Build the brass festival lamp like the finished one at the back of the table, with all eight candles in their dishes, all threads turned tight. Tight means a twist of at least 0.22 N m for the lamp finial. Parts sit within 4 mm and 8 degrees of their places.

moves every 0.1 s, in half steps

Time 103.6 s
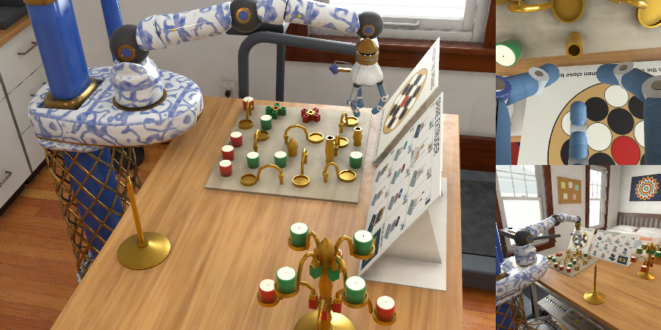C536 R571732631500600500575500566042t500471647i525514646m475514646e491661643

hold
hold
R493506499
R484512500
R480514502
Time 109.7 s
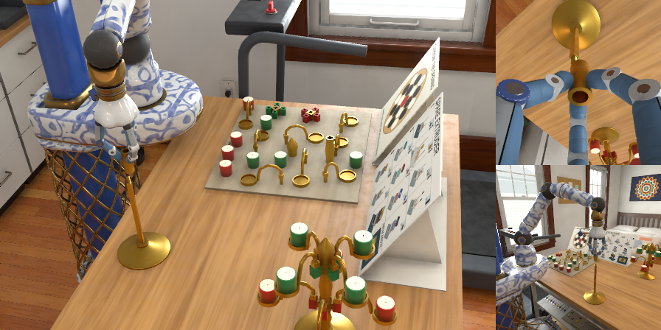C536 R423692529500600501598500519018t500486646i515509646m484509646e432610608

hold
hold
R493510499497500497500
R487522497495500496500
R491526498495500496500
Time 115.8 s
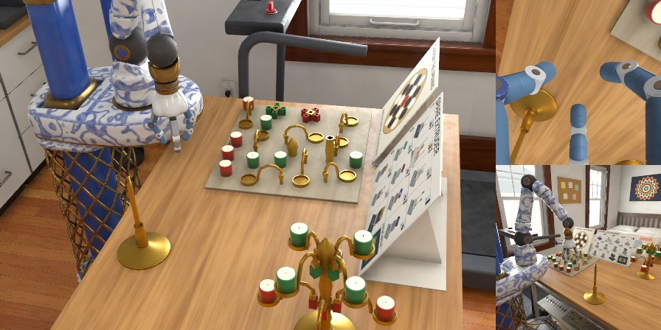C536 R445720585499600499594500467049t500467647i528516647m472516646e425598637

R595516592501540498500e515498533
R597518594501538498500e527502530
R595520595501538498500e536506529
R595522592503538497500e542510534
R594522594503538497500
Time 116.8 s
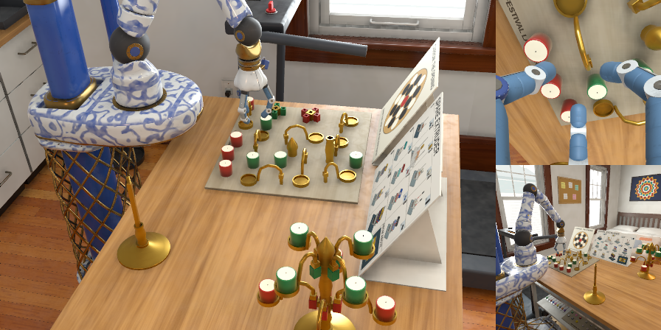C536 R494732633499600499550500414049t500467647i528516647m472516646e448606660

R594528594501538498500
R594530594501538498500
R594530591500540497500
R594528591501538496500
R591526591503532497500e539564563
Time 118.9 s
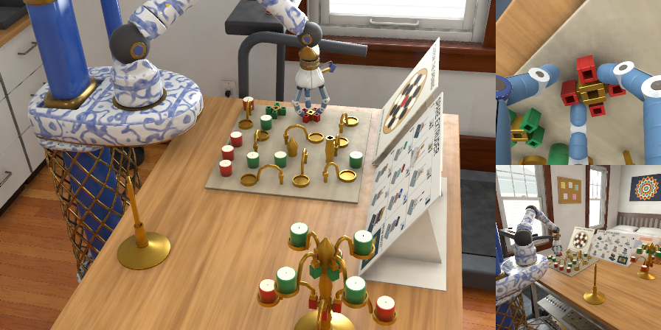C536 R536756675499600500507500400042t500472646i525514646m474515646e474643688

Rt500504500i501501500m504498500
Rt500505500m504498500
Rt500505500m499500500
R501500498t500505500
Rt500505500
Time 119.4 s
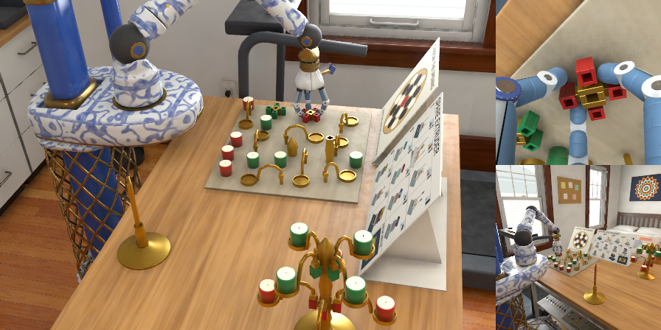C536 R536757675500600500507500400036t500480646i525515647m476514647e474643688

R500500497t500505500
R500498497t500505500
Rt500505500
Rt500505500
Rt500505500
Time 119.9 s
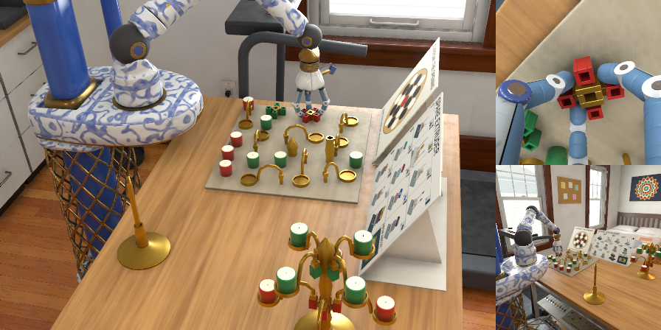C536 R536757674500600500507500400031t500488647i525515647m475514646e474643687

Rt500505500
Rt500503500
Rt500504497i494496498m506497498
Rt500508495i487493495m513493495
Rt500511493i483490493m517491493
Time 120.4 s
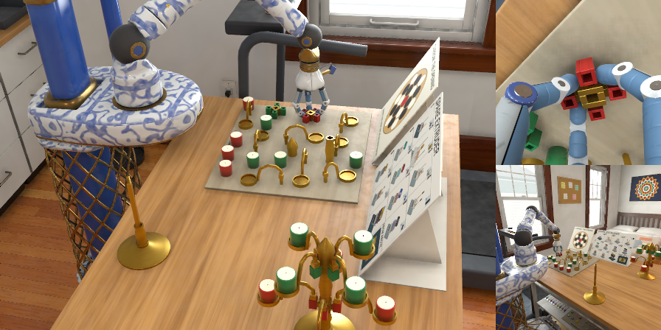C536 R536757674500600500507500400025t500492646i524513646m477513646e474643687

R498500499i485492493m515492493
Rt500509495
Ri486493494
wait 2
R498480493500502500500
R491460482500504500500
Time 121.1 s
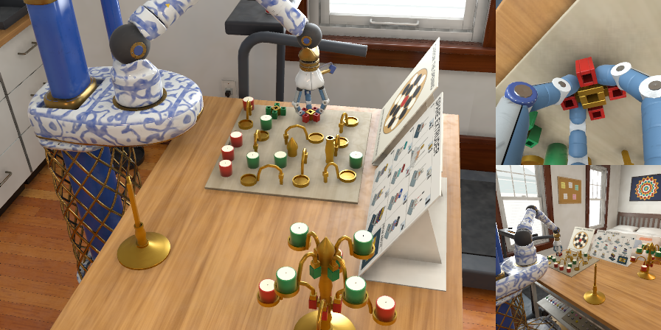C536 R536756674500600500506500400023t500493645i523512646m478512645e474642687

R477450461500506500500
R464448440500510500500
R452444420500514500500e471442472
R445440409500516500500e470442468
R441436404500518500500
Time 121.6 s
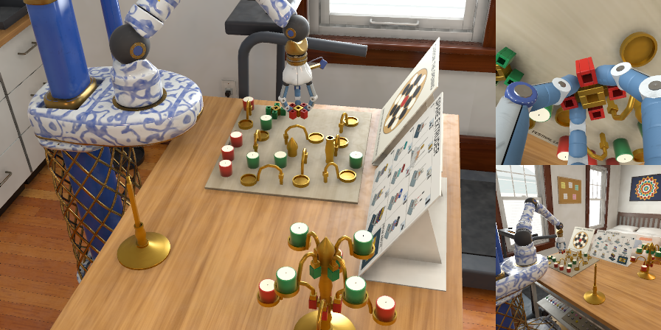C536 R524741654501600501495501400023t500493645i522512646m478512645e467628681

R443436402499518502500
R443436402499518502500
R441436401499518502500
R441434401499518502500
R441436401499518502500
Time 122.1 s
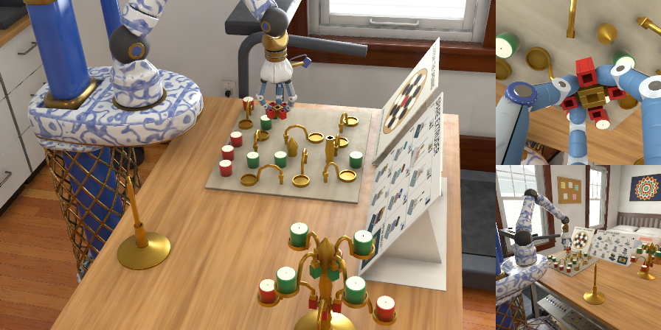C536 R509724629501600501478501402023t500493645i522512646m478512645e457614668

R440438403499518502500
R438442401499518502500e469474465
R434444400499518502500
R431448401499518502500
R428454401499518502500
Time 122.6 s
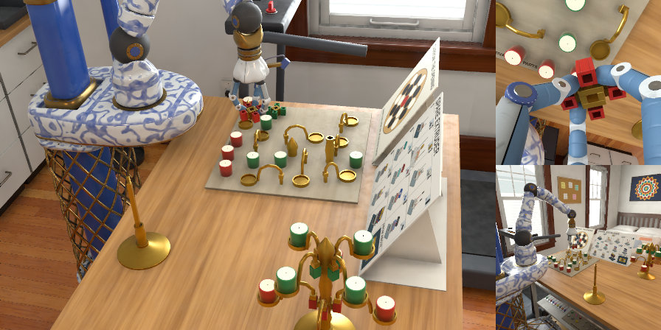C536 R492710603501600501463501407023t500493645i522512646m478512645e448606657

R425458401497518503500
R423462402497518503500
R418466401499518502500t500508496i486492494m514492494
R416472404499518502500
R415476405499518502500
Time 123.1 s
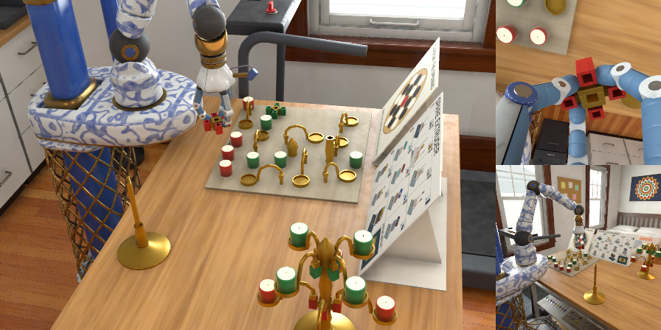C536 R473702580500600501449501414023t500493645i522512646m478512646e444603646

R415478405499516502500e514510454
R413480407499516502500e517514447
R412480408499518502500e515516440
R412480408499518502500e513520433
R412482406499518502500
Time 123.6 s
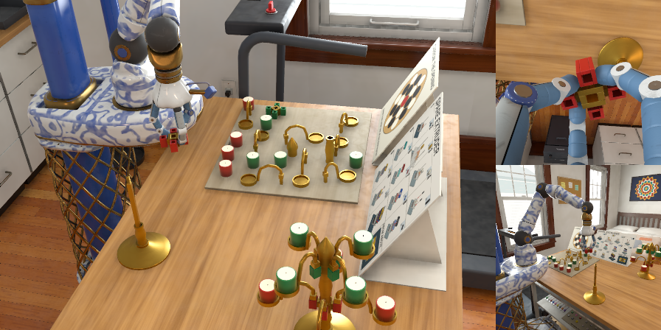C536 R448696552500600501435501424023t500493645i523512646m478512646e447607631

R415484405497516500500
R416490409497514500500
R420498415499510502500
R432508425499508502500
R446514436
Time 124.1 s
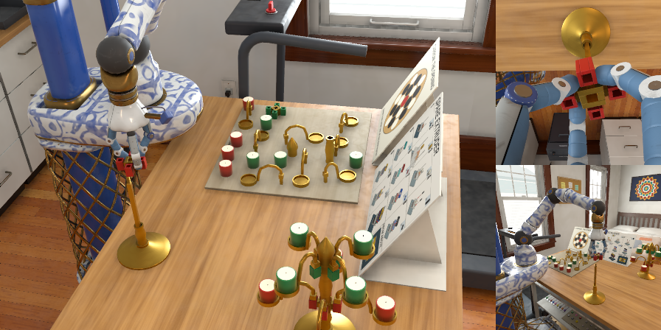C536 R427696529500600501428501431023t500493645i523512646m478512646e446616608

R462512454
R475508470
R489504486
hold
R500498500
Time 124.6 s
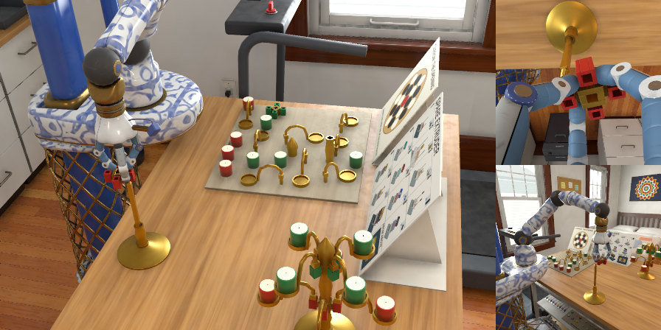C536 R423698524500600500428500431023t500493645i523512646m478512646e443620601

hold
R500498503
R506504521496500502500
R511510537493498505500t500507496i486491493m514492493e520480542
R513514538
R510518529497498503500
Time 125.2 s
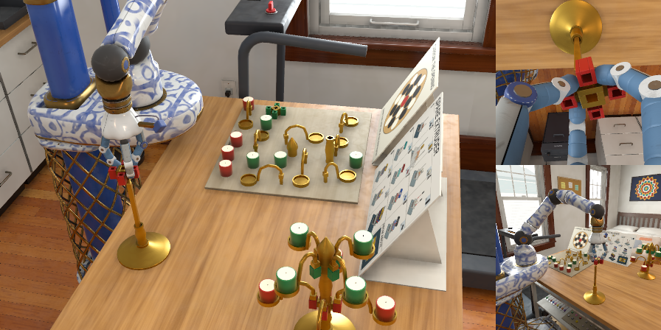C536 R425700530498600497428496430023t500492645i523512646m478511645e446617607

R504522514
R501522506499500502500
R500524500
R500524500
R500530500
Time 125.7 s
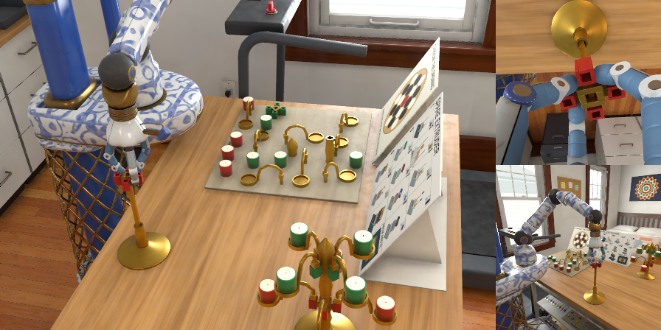C536 R425706531497600496428495430023t500492645i523511645m478511645e448618607

R502542501
R502558501
R502570501499500502500
R502564501495500506500
R503548503488500511500
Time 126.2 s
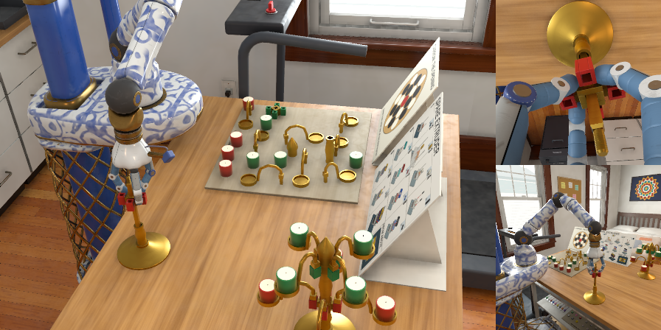C536 R425723531495600495428493430023t500492645i523511645m478511645e451623603

R503530503483500515500
R503520503482500519500
R503514503481500521500e548516533
R503516503480500522500
R503516503480500522500
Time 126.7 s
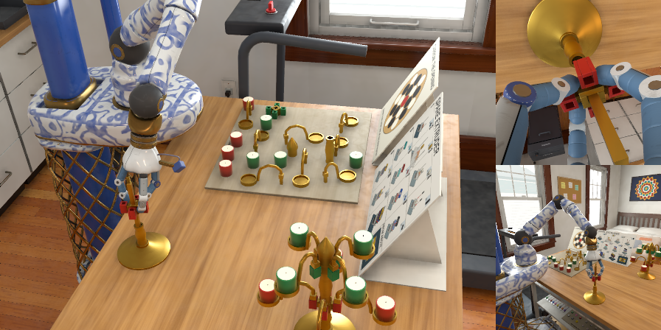C536 R425728531479596479431470434023t500493645i522512645m478511645e461626610

R503518503481498521500
R502530501483498517500t500506498m513491494
R502542501487500513500
R500546500
R500540500497500503500t500504498i489492494m510492495
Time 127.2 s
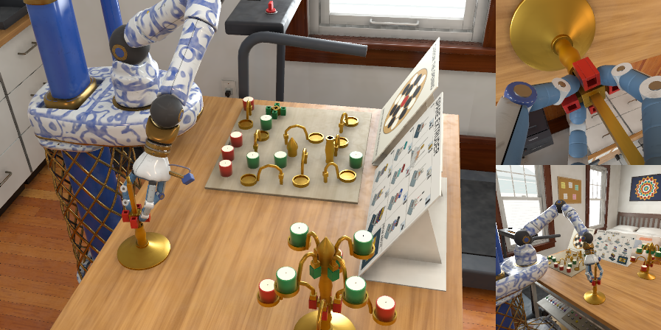C536 R425735532468589468436454438023t500493645i523513646m478512646e470633613

R498524499t500501499i496497498m504497498
R500510500t500499500i501500500m499500500
Rt500499500i501500500m499501500
Rt500498500i501500500m499501500
Rt500497500i502501500m498501500
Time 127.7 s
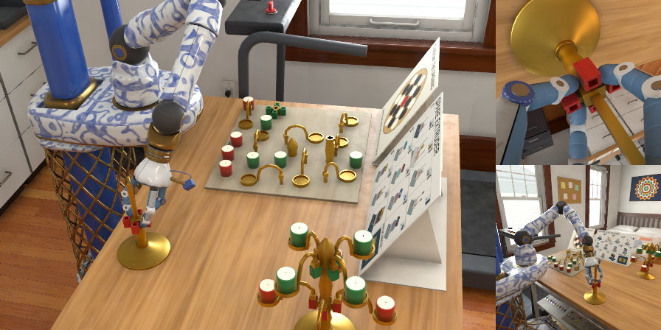C536 R425739531467589467437454438028t500491645i525514646m476514646e470635612

Rt500491501i505502500m495502500
Rt500478501i510506500m490506500
Rt500479501
Rt500485501i505503500
Ri501500500m499501500
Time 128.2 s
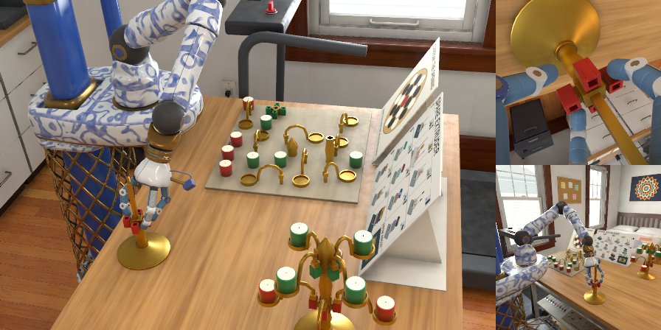C536 R425739531467589467437453438057t500468646i534520646m466519646e470635612

Ri498499500m502499500
Ri497498500m503498500
Ri496498500m504498500
hold
hold
hold
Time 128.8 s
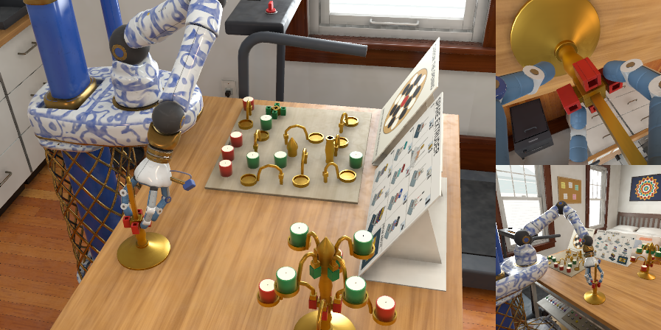C536 R425739531467589467437453438052t500466646i530517646m470517646e470635612

hold
R505480504
R513460513503500497500
R533456532512500489500
R551464549519500482500t500502500i498499500m501499500
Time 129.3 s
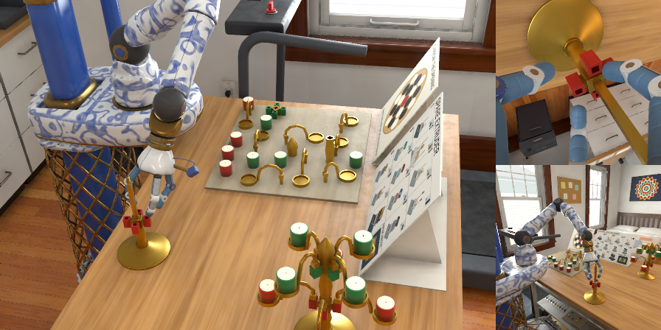C536 R429733535470591470435458437052t500466646i530517646m471517646e469630617

R563470559522500479500t500505500i496498500m503498500
R575476563522498479500t500504500
R590486567520492485500i497498500m503498500
R601496569516486490500t500503499i496498499m503498499
R608502570512482494500t500501500i499499500m501500500
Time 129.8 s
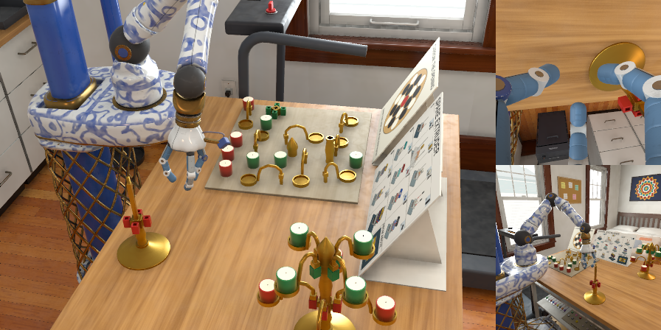C536 R453728554486598486436480426042t500472646i525514646m475515646e466622629

R610504568509482495500t500502499i497498499m503499499e519502556
R611506566508482496500t500506499i493496498m507496498
R612508565508480496500t500500501i500500501m499500500
R611508566508480496500t500497501i503502501m498501501
R611506566508480496500m497502502
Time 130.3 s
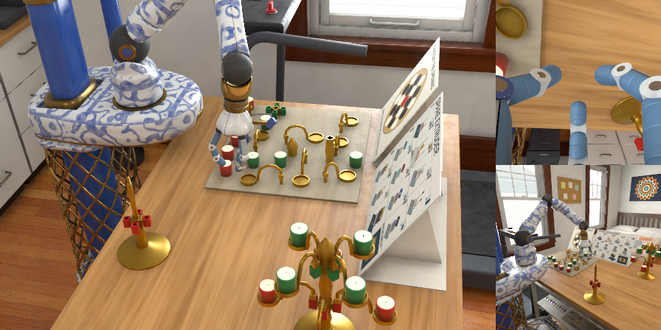C536 R480730570490599490448486416038t500473646i523513646m476514645e471623643

R611506566507482495500
R611508566507482495500
R611508566507480495500
R611506566507480495500
R609506565507480495500
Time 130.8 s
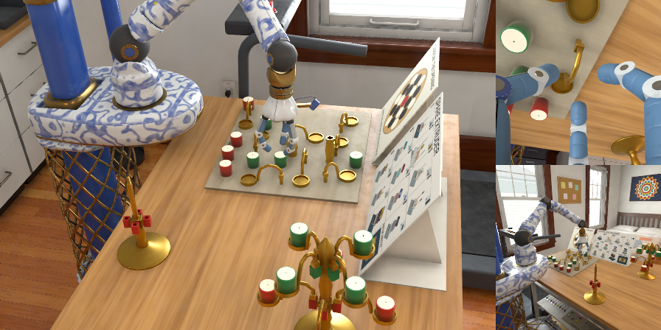C536 R512732590494600495465493407042t500471647i525515646m475515647e475628651

R609506565507480495500e522534520
R608506564505482494500e525536517
R602506562505482494500e524536512
R588506553505484494500
R574506542504488495500
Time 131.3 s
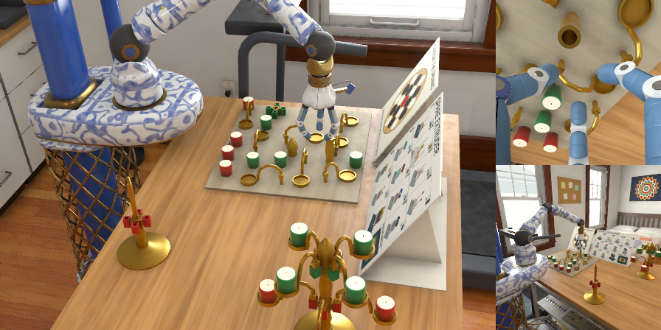C536 R538733607498600499480498402042t500471647i525515646m475515647e482637655

R555504531504490495500
R538502520
R518500509501496498500
hold
hold
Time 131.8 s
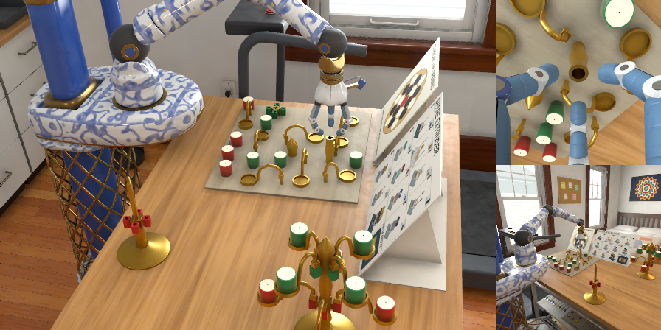C536 R545734611499600500485500401042t500471647i525515646m475515647e484642655

hold
hold
R500512500
R500526500
R498536499
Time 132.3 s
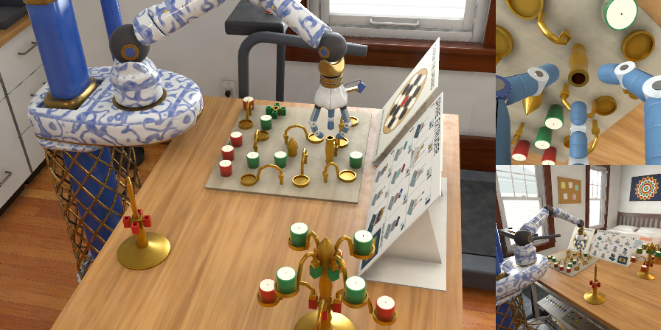C536 R545738611499600500485500401042t500471647i525515646m475515647e485643654

R498536499t500503500i498499500m502498500
R499530502t500505500i496498500m504497500
R499522502
R498512499t500505500i496498500m504498500
Rt500505500i496498500m504498500
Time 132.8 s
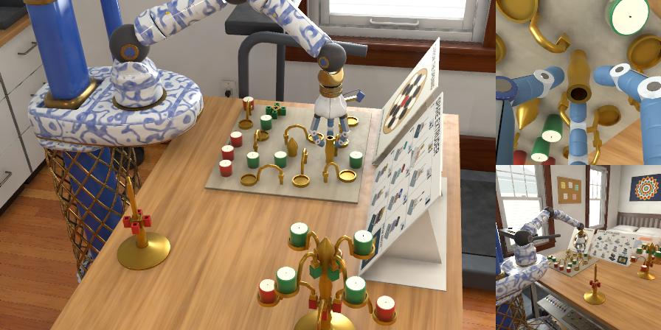C536 R545744611499600500485500401032t500477647i521513646m479512647e486646654

Rt500505500i496498500m504498500
Rt500505500i496497500m504498500
Rt500505500i496497500m504497500
Rt500505500i496497500m504497500
R500500500t500501500i496498500m504497500
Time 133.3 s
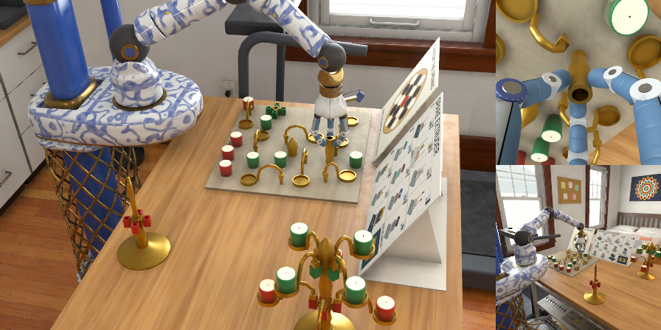C536 R545744611500600500485500401021t500483647i517510647m484509647e486646654

Rt500502499i498499499m502499499
Rt500505497i494496496m506497496
R500500500t500509495i490494494m510495494
R500496500t500509495i489494494m511494494
R500476500t500509496i490494495
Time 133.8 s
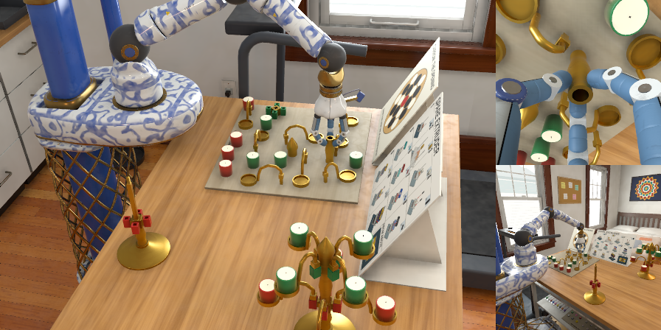C536 R545743611499600500485500401018t500484646i515509646m485508646e486646654

R498452499t500508497
R491428495i490493495
R477416487
R448424466e466444501
R417440443
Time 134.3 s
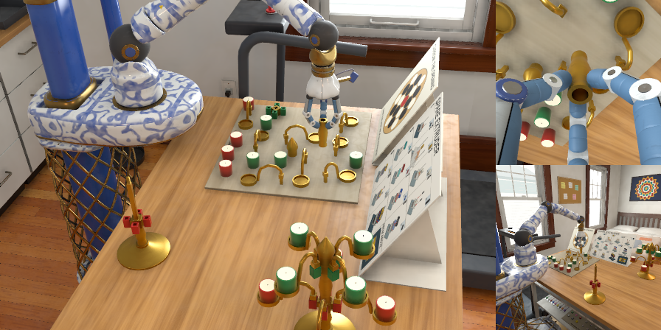C536 R540727607500600500485500401018t500484646i516509646m485508646e480635654

R399450434
R394452430
R394452430
R394452430
R394454430
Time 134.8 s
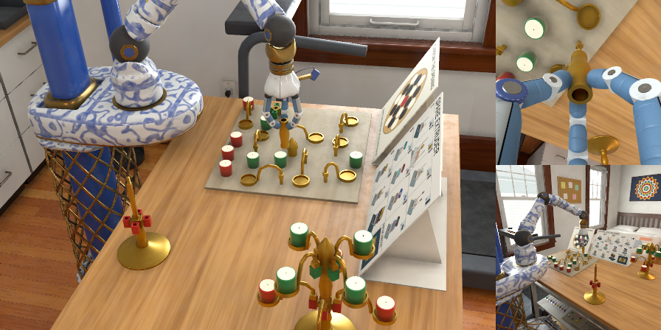C536 R510713587501600500485500401018t500484646i516509646m485508646e467619648

R394454430e456464472
R394454430m510496495e459470472
R396452429e458472469
R396452429e460474467
R394454430e461480466
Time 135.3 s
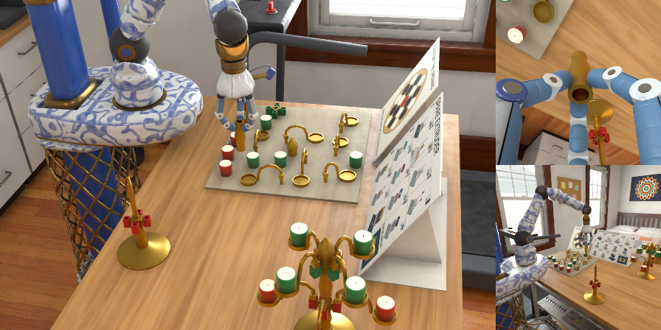C536 R482700569500600500485500401018t500484646i516509646m486508646e455610640

R396454431e465484464
R397452430e469488462
R397452430e473492460
R396454431e476498457
R396454431
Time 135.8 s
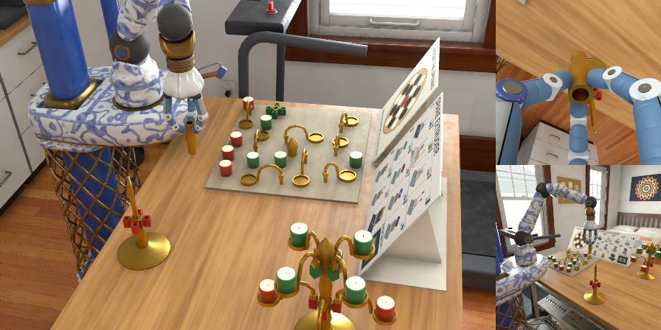C536 R455688550500600500485500401018t500484646i516509646m486508646e446607630

R396456431
R396466431
R399480434
R413496442
R428506452
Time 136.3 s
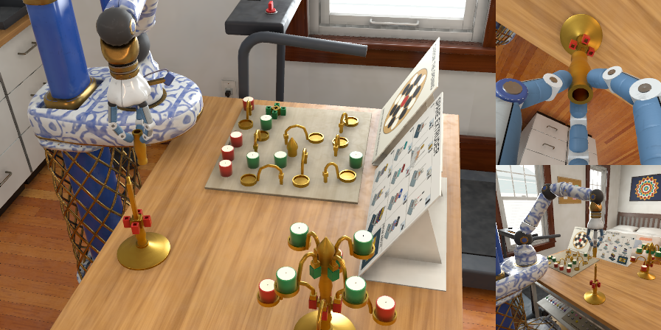C536 R431682534500600500485500401018t500484646i516509646m486508646e441610614

R448512466500500500500
R465510477
R482506488
hold
hold
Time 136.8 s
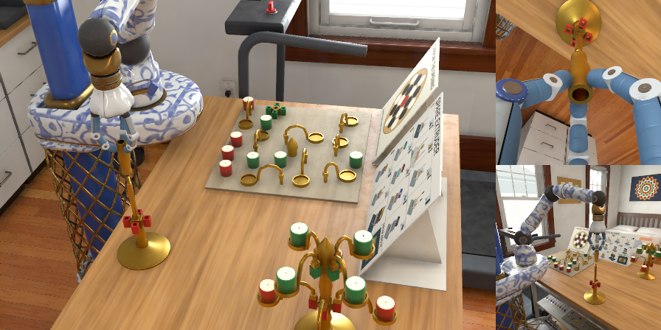C536 R423685528500600500485500401018t500484646i516509646m486508646e439613607

hold
R497512500498502499500
R495524503497502497500
R495528503498500496500
R499524502i489493494
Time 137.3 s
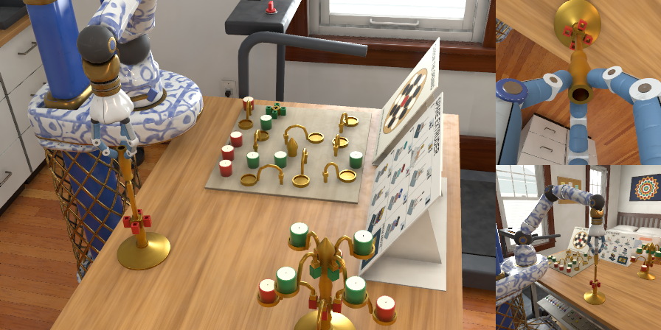C536 R422690529502600499484499401018t500484646i516509646m486508646e439613608

R500524500m509494495
R502526501
R500534500e513510493
R500544500
R500556500
